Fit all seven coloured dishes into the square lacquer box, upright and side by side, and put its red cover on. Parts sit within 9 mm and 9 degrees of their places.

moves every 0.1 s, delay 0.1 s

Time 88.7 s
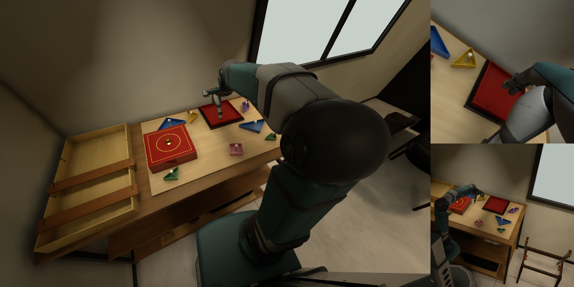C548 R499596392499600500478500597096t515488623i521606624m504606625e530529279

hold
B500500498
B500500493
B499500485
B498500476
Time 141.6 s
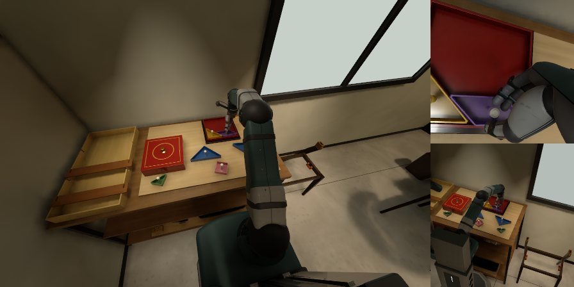C548 R517655424476585454531552580025t515528625i524566626m506568626e529564339

R535488473497521501500
R545497466496528502500
R548500463495530502500
R548501463495531501500
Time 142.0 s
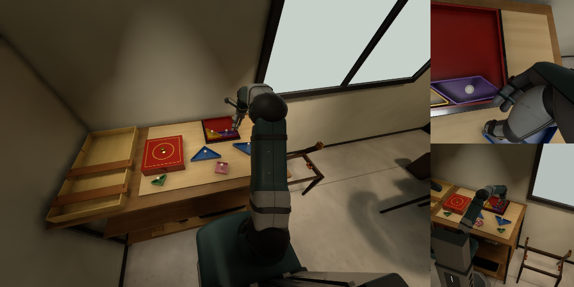C548 R531650413460583461553556564024t515528625i524566626m506566626e536554330

R547501463495531501500
R539506469496526501500
R525514480497516501500
R512516491498508500500
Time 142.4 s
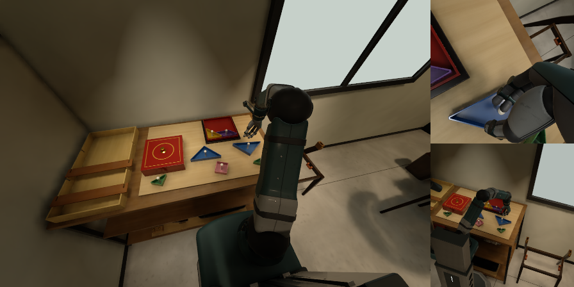C548 R547652400446580475572560536024t515528625i524566626m506566626e542548324

R504509497
hold
hold
hold
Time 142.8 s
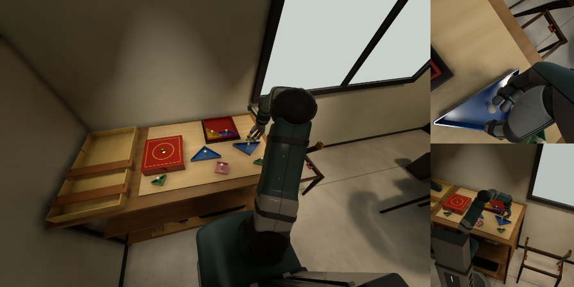C548 R549655398445580476573560532024t515528625i524566626m506566626e543549324

R500506500
R500512500
R500515500
R501515500
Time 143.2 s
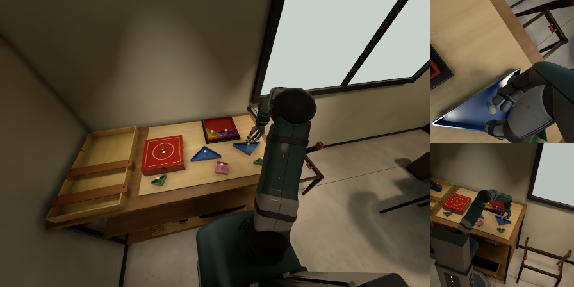C548 R549658398445580476573560532024t515528625i524566626m506566626e544550326

R501515500
R501513500
R500508500
R500503500
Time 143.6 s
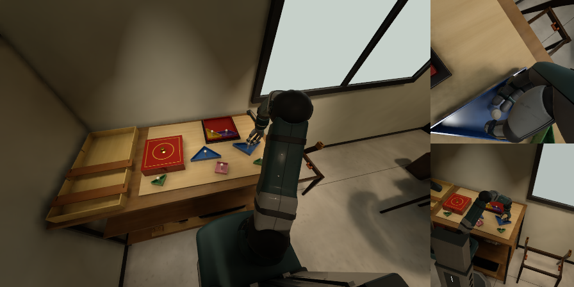C548 R549664398445580476573560532024t515528625i524566626m506566626e544552328

hold
hold
Rt500506500i500494500m500495500
R500501500
Rt500506500i500494500m500495500
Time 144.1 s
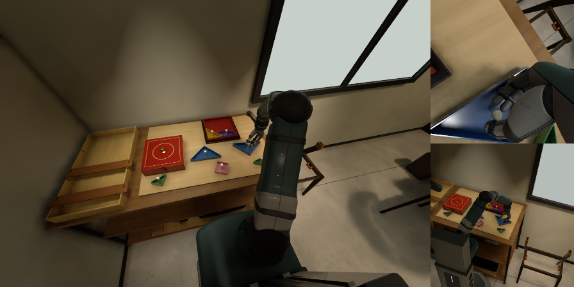C548 R549664398445580476573560532019t515530625i524564626m506564626e544553328

R501502500t500501500i500493500m500494500
R501502500i500494500m500497500
R500503500t500505499i500498499m500499499
Rt500507498
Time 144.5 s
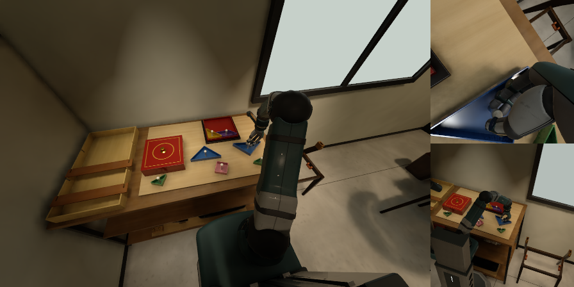C548 R550665398445580476573560532013t515530625i524557626m506559626e544553329

R500502499
hold
hold
hold
hold
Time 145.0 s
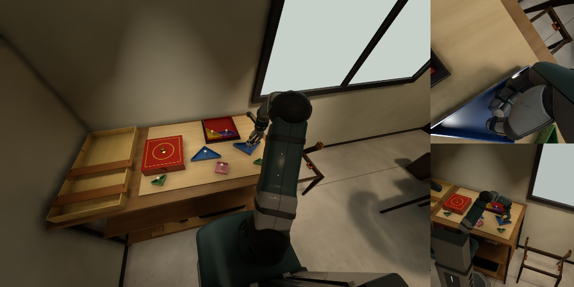C548 R550665398445580476573560532012t515532625i524559625m506560625e544553329

hold
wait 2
R500492500
R500483500
R500474500
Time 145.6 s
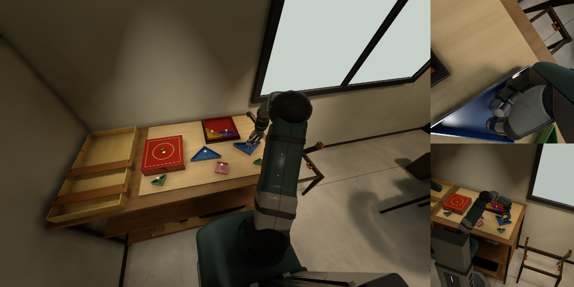C548 R550664398445580476573560532011t515534624i524560626m506560625e544552327

R500470500t501503500i499497499
R500469501500501500500
R500470502500502500500
R496471507499507500500
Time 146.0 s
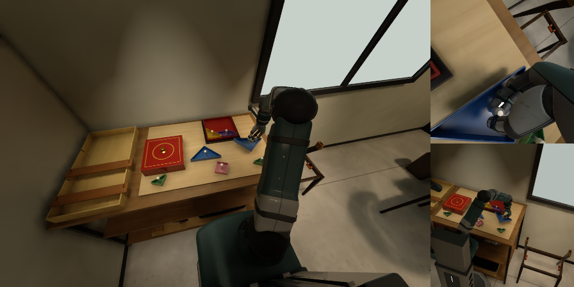C548 R550652398445580477574560531011t515534625i524560626m506561625e543547322

R492475513499513500500
R487484520499519500500
R485493524499522500500
R484499526499524500500
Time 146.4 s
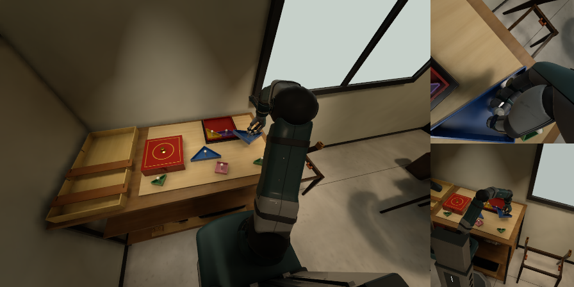C548 R545643405441580488578560515011t515535625i524560626m506561625e541548324

R484500526499525500500
R484500525499525500500
R483499526499525499500
R483500526499525499500
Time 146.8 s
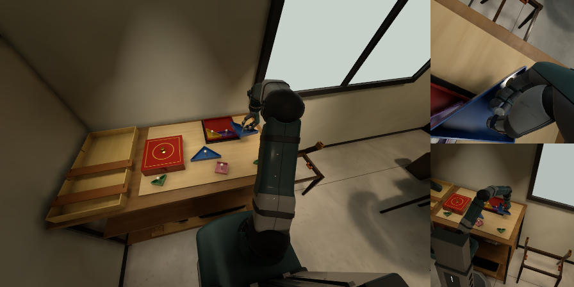C548 R539643416440580508579560485011t515535625i524560626m506561625e538554331

R482500526499525499500
R482500526499525499500
R482499526499525499500
R483499526499525499500
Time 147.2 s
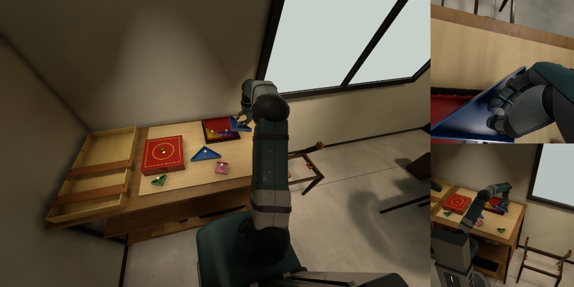C548 R532643428448581527569558457011t515535625i524560626m506561625e534563338

R482499527499525498500
R482500527499525498500
R482501526499524498500
R486508521499520498500
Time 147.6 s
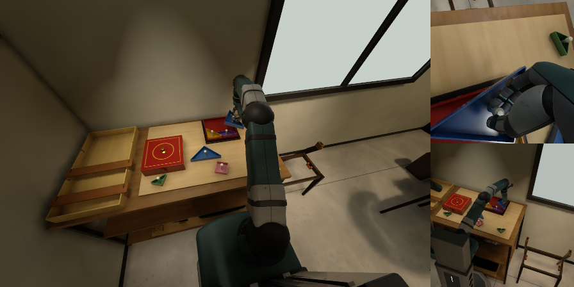C548 R525643440462583541550556434011t515535625i524560626m506561625e529578347

R490515515500514499500
R495519508501507499500
R499517503501502500500
R501510500
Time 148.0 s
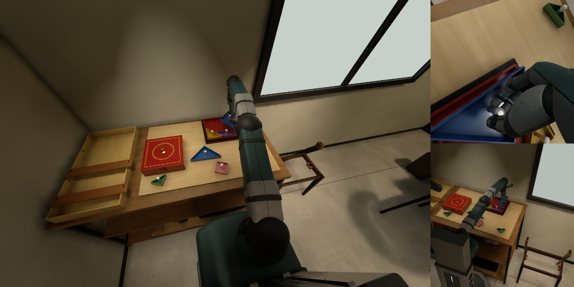C548 R521650445471584547539555426011t515535625i524560626m506561625e527589351

R501504500500500500500
hold
hold
R500500500499501500500
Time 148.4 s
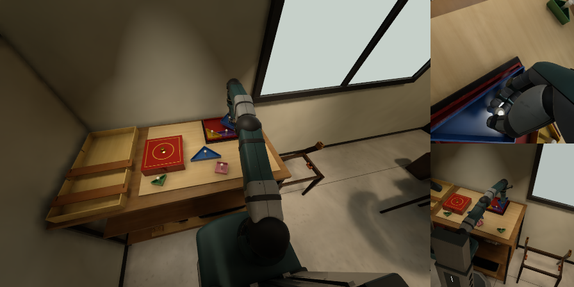C548 R521652445471584547539555426011t515535625i524560626m506561625e527589351

R500502501498502500500
R500505501
R500507500
R500508499
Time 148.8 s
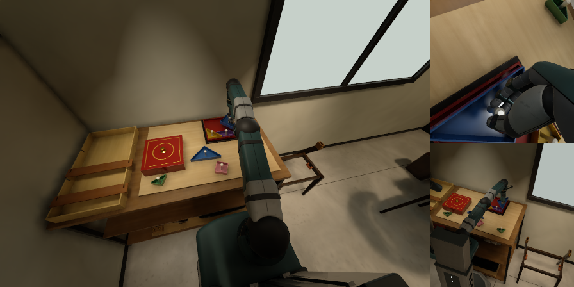C548 R521653445472585546538553424011t515535625i524560626m506561625e527594352

R500510500
R500512500
R500512500
R501510499
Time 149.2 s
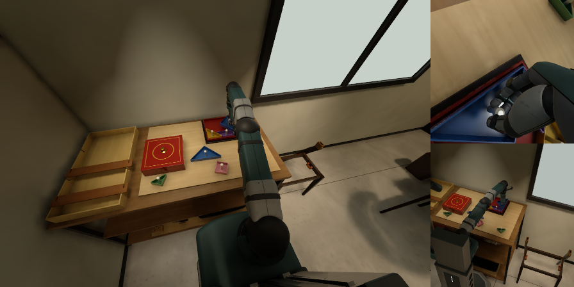C548 R521658446472584546538553424011t515535625i524560626m506561625e527594353

R501509498499500500500
R501506498
R500503499499500500500
hold
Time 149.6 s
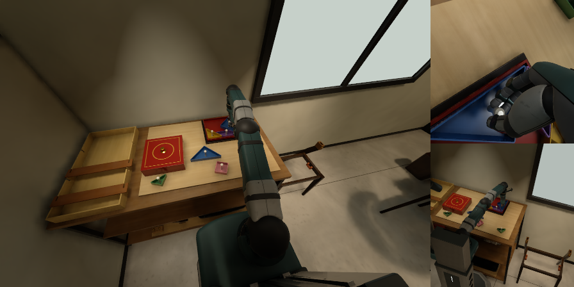C548 R522661445472585545538553424011t515535625i524560626m506561625e527595353

hold
hold
R501500499t500501499
Rt500501500i500499500
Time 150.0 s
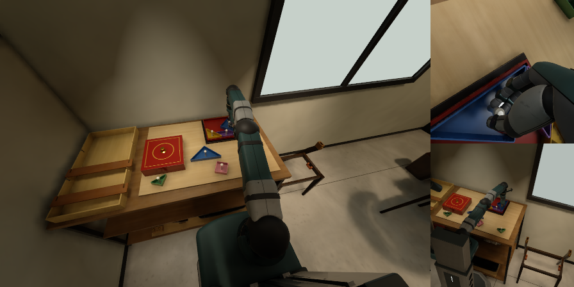C548 R522661445472585545538552424011t515535625i524560626m506561625e527596353

Rt500499500i500501500m500501500
Rt500497500i500504500m500504500
Rt500495500i500506500m500506500
Rt500494500i500506500m500506500
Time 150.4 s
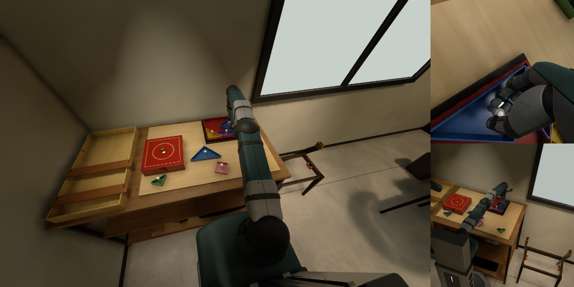C548 R522661445472585545538552424015t515532625i524562626m506563625e527595353

Ri500503500m500502500
hold
hold
R500499499
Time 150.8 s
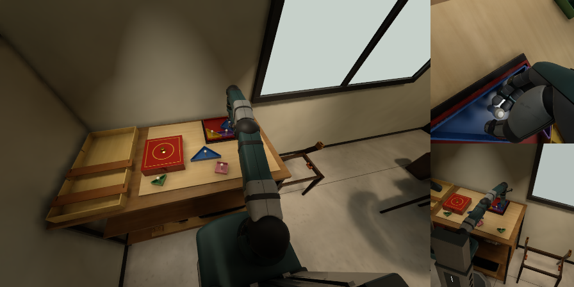C548 R522661445472585545538552424024t515527625i524566626m506566625e527595353

R500496499
R501489499
R500482499t500501500
R497475495
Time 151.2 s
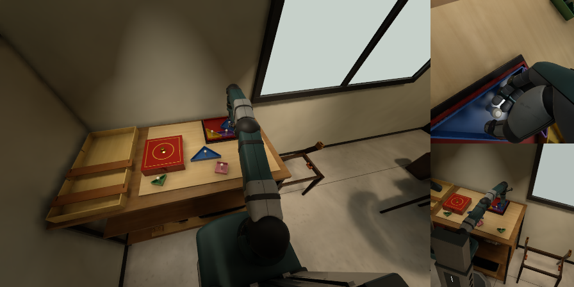C548 R522657444472585545538552424024t515527625i524566626m506566625e527593352

R492475488
R485482476501499500500
R479493465502498500500
R474498457502498500500
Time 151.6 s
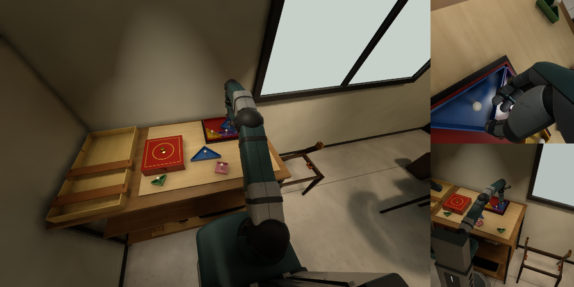C548 R516650436472584546539554425023t515528625i524566626m506566625e525573344

R472500454502497500500
R471501452501497500500
R472501452501496500500
R471501452501496500500
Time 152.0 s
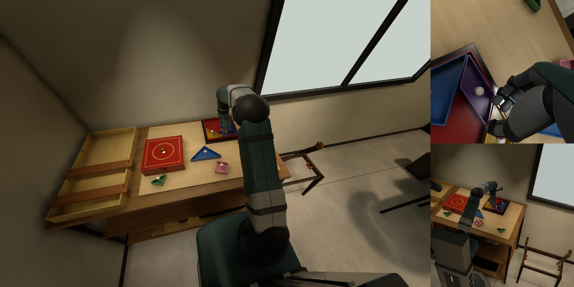C548 R504650417469582548542557429023t515528625i524566626m506566625e520555330

R471501453501495500500
R471500453501495500500
R472500453501494500500
R472501454501494500500
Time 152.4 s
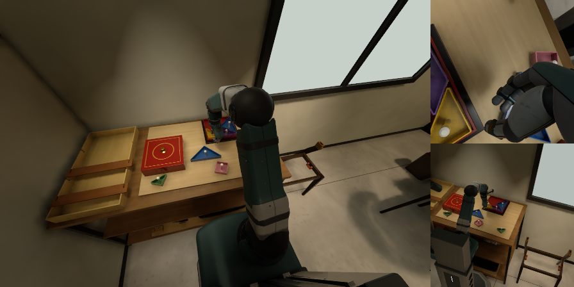C548 R492650397466581548547559434023t515528625i524566626m506566625e517544317

R473502455501493501500
R479508465501495500500
R488515479501497500500
R495514492500498500500
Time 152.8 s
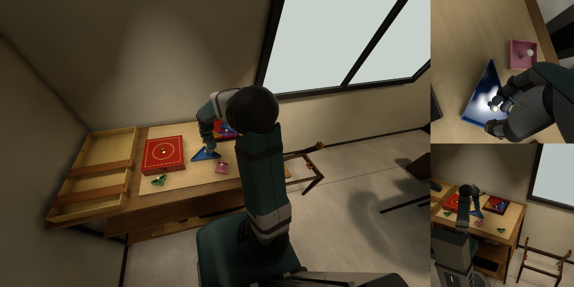C548 R483653383462580547551560438023t515528625i524566626m506566625e514540310

hold
hold
hold
R500506501
